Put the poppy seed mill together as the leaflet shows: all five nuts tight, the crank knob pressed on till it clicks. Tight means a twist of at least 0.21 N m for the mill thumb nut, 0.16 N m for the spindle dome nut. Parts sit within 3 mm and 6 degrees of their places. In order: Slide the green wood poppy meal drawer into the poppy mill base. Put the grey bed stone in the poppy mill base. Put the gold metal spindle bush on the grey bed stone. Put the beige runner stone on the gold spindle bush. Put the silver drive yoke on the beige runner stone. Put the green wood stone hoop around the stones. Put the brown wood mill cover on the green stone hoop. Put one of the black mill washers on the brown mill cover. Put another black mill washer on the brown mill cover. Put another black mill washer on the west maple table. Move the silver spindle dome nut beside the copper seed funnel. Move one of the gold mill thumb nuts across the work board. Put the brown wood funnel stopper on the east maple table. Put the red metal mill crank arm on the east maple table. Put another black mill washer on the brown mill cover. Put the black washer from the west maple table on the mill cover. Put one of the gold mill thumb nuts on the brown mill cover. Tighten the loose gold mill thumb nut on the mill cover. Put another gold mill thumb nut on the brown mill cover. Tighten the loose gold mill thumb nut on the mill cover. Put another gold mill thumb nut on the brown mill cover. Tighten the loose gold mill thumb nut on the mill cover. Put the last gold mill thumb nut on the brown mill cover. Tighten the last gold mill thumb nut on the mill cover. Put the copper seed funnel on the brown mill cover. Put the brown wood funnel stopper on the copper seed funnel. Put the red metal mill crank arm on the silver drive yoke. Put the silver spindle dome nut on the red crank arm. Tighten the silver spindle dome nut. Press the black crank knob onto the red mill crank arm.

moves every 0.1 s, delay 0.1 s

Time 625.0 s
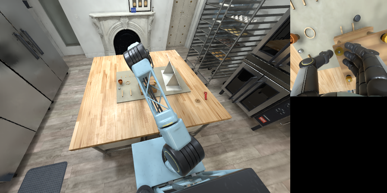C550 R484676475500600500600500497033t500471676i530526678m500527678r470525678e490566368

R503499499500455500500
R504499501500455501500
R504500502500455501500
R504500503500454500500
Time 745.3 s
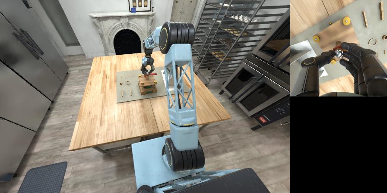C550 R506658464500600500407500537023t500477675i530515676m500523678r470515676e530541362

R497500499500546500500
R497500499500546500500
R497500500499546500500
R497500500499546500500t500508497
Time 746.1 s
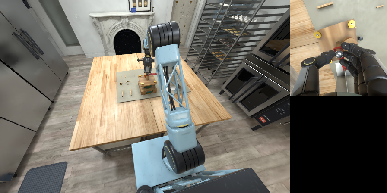C550 R506658463500600500518500598022t500478675i530515676m500523679r470515676e517541360

R498500500500546500500
R498500500500545500500t500506498
R498500500500545500500i500500501m500492498e479506497
R499500500500546500500t500504499i500501501r500501501
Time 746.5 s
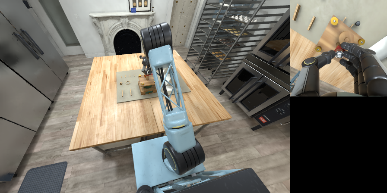C550 R505658463500600500575500566022t500479675i530515676m500524679r470515676e510542358

R499500500500546500500t500503499m500492498
R499500500499546500500t500502500m500492498r500501501
R499501500499546500500t500501500i500502501m500493498
R499501500500546500500r500501500
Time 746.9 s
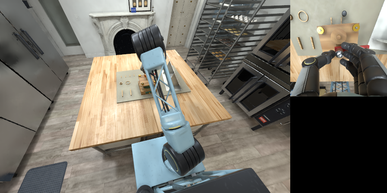C550 R505657464500600500600500503023t500478675i530516677m500524679r470516677e502545357

R499500499500546500500t500499500m500494498r500502500
R498501499500544500500i500502500
R498501500500538500500
R498501500499529500500i500501500
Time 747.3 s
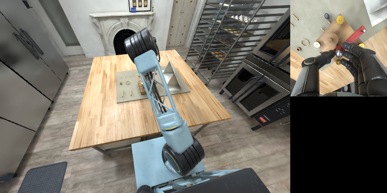C550 R506657464500600500580500440024t500477676i530518678m500524679r470517677e495548357

R498500500499515500500t500503499i500499500r500499500
Rt500505498i500498499m500493498
R499500500500500500500t500505498r500498499
Rt500504499r500499500
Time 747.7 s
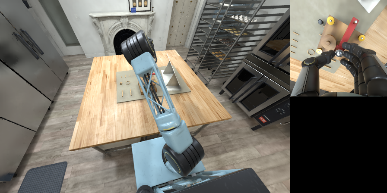C550 R505657464500600500561500421023t500478675i530518677m500524679r470517677e492549357

Rt500502499m500495499
R499500500500498500500t500501500m500499500r500501500
R499501500500496500500t500499500i500501500m500501500r500501500
R500501500500494500500i500502500r500502500
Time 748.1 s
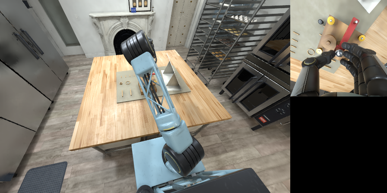C550 R505657464500600500562500422023t500478675i530517677m500525679r470517677e492549357

R500500500500490500500t500498500r500502500
R501500500500485500500t500498500i500502500m500500499r500502500
R501500500501478500500t500495500i500504500m500503499r500504500
R500500500500466500500t500493500i500509501m500506499r500509500
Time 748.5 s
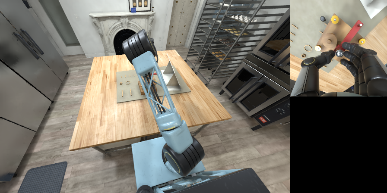C550 R505658464500600500575500434026t500477675i530519677m500526679r470519677e494549357

R500499499500457500500t500494501m500505500r500509501
R501499500500454500500i500506501m500501500
R501500499500454500500m500498500
R500499500500453501500e515494501
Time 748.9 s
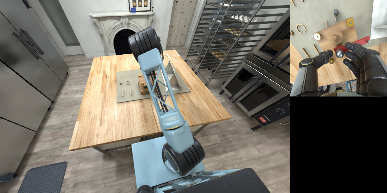C550 R505658464501600500600499490037t500471676i530527678m500531678r470528678e500546357

R500499500500453501500t500499500
R500500500500453500500
R501500499500453500500i500501500
R501500499500454500500
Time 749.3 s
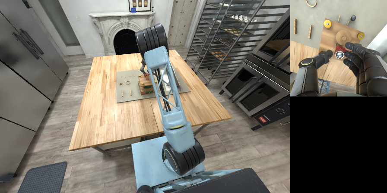C550 R505658464500600500582500557036t500470676i530528678m500529678r470528678e506543358

R501499500500454500500
R500499500500453500500
R500500500500453501500
R501500500500453501500
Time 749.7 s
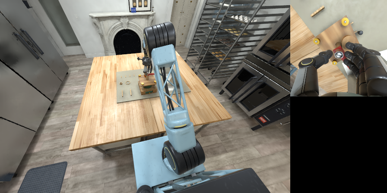C550 R505658464501600500527500596036t500470676i530529678m500529678r470528678e514541359

R502500500500453500500
R501500500500454500500
R500500500500454500500
R501499500500453500500
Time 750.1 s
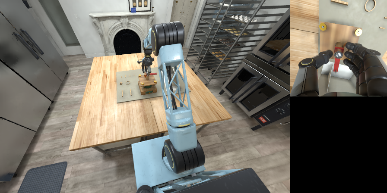C550 R506658464500600500459500591036t500470676i530529678m500529678r470528678e521541360

R501499500500453500500
R500499500500454501500
R500500500500454501500
R501500501500453500500
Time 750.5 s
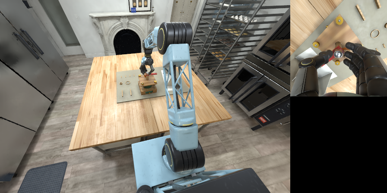C550 R505657464500600500410500544036t500470676i530529678m500529678r470528678e529540362

R501500500500453500500
R500500500500453500500
R501500500500453500500
R500500500500454500500
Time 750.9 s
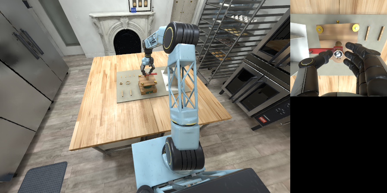C550 R505658464500600500403500476036t500470676i530529678m500529678r470528678e536541363

R500500500500454500500
R500500500501453501500
R501500500501453501500
R501500500500456500500
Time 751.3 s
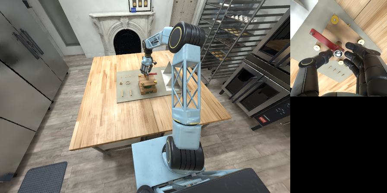C550 R505658464500600500441500419036t500470676i530529678m500529678r470528678e543543365

R500500500500463500500
R499500500500473500500
R500500500500487500500
hold
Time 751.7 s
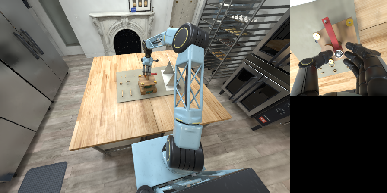C550 R505658464500600500486500401036t500470676i530529678m500529678r470528678e549545366

hold
hold
Rt500503500i500497500m500497500r500497500
Rt500505500i500495500m500495500r500495500
R500500500500501500500m500495500r500495500
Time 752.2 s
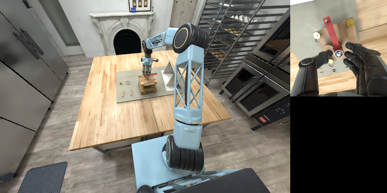C550 R505658464500600500486500401035t500470676i530528678m500528678r470528678e549545366

R500500500500502500500t500505500i500495500m500495500r500495500
R500500500500502500500t500504500i500495500m500495500r500496500
R500500500500503500500i500499500m500498500r500499500
R500500500500507500500t500505498i500499499m500497499r500498499
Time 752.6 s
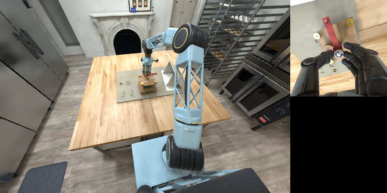C550 R505658464500600500484500401025t500476676i530522678m500523679r470522678e549545366

R500500500500513500500t500509496i500497498m500495497r500497498
R500500499500520500500t500509496r500496498
R500499499500526500500t500510497i500496499m500492498r500496499
R500499499500535500500
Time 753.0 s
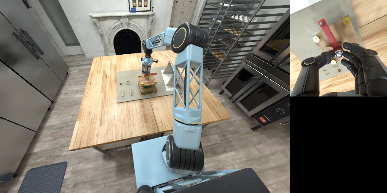C550 R505658464500600500466500406022t500478675i530519676m500523678r470519676e547544366

R499499499500542500500
R499499499500546500500r500499500
R499499499500547500500m500491498r500499500
R499499499500546500500
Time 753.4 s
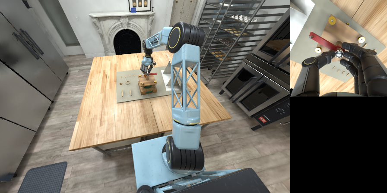C550 R506658464500600500420500440022t500478675i530517676m500523678r470516676e541543364

R498500499499546500500t500508497
R498500499499546500500i500500501m500492498
R498500499500546500500t500507498m500493498r500501501
R498500499500547500500i500501501e478497495
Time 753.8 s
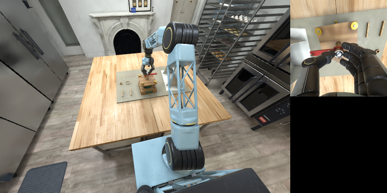C550 R506658464500600500400500504022t500478675i530517676m500523679r470515676e534541363

R498500499500547500500t500506498m500494498
R497500499500546500500i500501500r500501500
R497500499500546500500t500505498i500501500m500495498
R498500500500546500500i500501500r500501500
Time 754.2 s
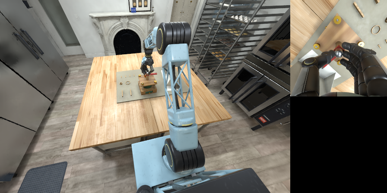C550 R506658464500600500425500566022t500477676i530518677m500522678r470517677e526540361

R497500500499546500500
R498500500500546500500t500506498m500495499
R498500500500546500500t500507498i500499500r500499500
R498500500500547500500t500508498m500494499
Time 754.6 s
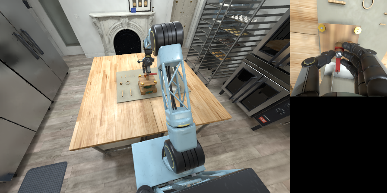C550 R506658463500600500483500599022t500477675i530518677m500522678r470517677e519541360

R498500501500547500500m500493498
R498500501500546500500t500506498
R499500500500546500500t500505498m500494498
R499501500500546500500t500504499i500501500r500501500
